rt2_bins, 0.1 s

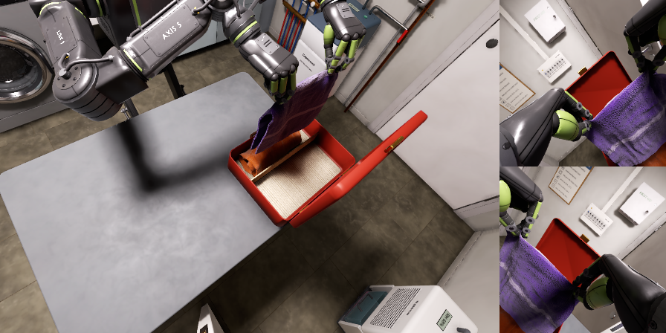R 546 51 337, 39 11 -91, 88 25 41, 0, tips 19 35 124, 27 49 125, 7 46 124, -10 43 56, -22 42 51. L 544 234 338, 40 -9 -91, -89 20 -41, 0, tips 17 -37 124, 27 -48 125, 4 -47 124, -10 -43 56, -22 -42 51. Base. Camera 761 -294 737, -26 39 -88, 61 78 16

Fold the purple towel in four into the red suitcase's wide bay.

0 128 128 128 128 128 128 255 128 128 128 128 128 128 128 128 128 128 128 128 128 128 128 128 128 128 128 128 128 255 128 128 128 128 128 128 128 128 128 128 128 128 128 128 128 128 128 128
